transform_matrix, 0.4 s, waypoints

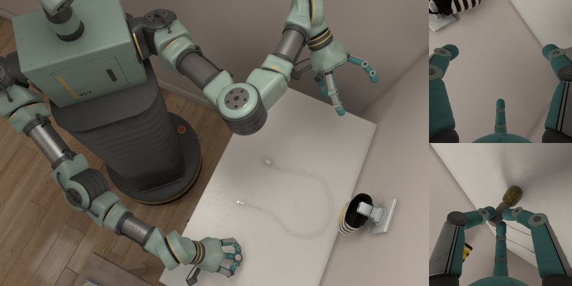R 664 221 74, 28 62 -74, -95 5 -32, 15, tips 0 -18 146, 10 6 144, -15 10 146. L 374 621 330, 71 33 -63, -56 -27 -78, 134, tips 0 75 147, 65 -38 146, -65 -37 147. Camera 647 180 1111, -31 9 -95, 32 95 -1
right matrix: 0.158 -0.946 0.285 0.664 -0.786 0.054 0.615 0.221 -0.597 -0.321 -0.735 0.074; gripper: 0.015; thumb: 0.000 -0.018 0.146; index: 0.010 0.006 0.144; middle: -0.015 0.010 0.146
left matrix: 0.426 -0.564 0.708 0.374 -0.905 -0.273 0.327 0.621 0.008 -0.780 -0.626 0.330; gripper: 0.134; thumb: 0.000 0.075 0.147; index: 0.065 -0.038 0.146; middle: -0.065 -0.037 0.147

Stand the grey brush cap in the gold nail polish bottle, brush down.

right matrix: 0.157 -0.946 0.285 0.664 -0.787 0.054 0.615 0.221 -0.597 -0.321 -0.735 0.073; gripper: 0.016; thumb: 0.000 -0.020 0.146; index: 0.010 0.007 0.144; middle: -0.016 0.011 0.146
left middle: -0.064 -0.037 0.146
